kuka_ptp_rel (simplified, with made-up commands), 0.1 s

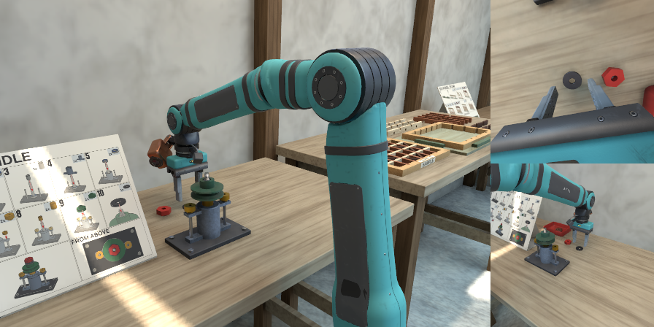R joints -7 5 105 0 70 -1, 680 77 44, 0 0 -100, -14 99 0, 58. Base. Camera -325 541 489, 80 -52 -31, -55 -84 0

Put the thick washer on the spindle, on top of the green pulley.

PTP_REL {A1 0.00, A2 0.18, A3 0.48, A4 0.00, A5 -0.65, A6 0.00}
